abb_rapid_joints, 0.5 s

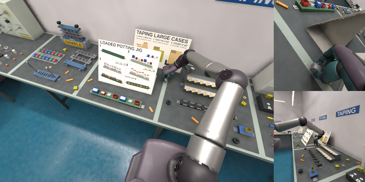R joints 11 75 43 53 -6 72 -105, 622 165 26, 0 0 -100, -43 90 0, 6, tips 15 31 124, 16 61 126, 6 44 70, -10 40 62, -21 40 56. Torso joints 719. Base. Head 20 57. Camera 10 178 742, 51 18 -84, 34 -94 0
MoveAbsJ [11.2,74.9,42.7,52.5,-6.4,71.5,-105.4], vmax, fine, tool0;
g_MoveTo 6.2;
Set_thumb [15.0,31.4,124.2];
Set_index [15.7,61.1,125.7];
Set_middle [6.5,44.2,69.9];
Set_ring [-9.8,40.4,61.8];
Set_little [-21.4,39.9,55.8];
Set_torso [719.5];
Set_base [0.0,0.0,0.0];
Set_head [19.8,56.7];

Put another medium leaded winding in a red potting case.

MoveAbsJ [18.4,59.9,45.3,71.3,-1.6,62.7,-96.7], vmax, fine, tool0;
g_MoveTo 0.0;
Set_thumb [15.9,35.7,123.6];
Set_index [16.2,56.7,124.8];
Set_middle [6.4,44.0,69.7];
Set_ring [-9.8,40.4,61.7];
Set_little [-21.5,40.4,55.8];
Set_head [19.6,56.7];
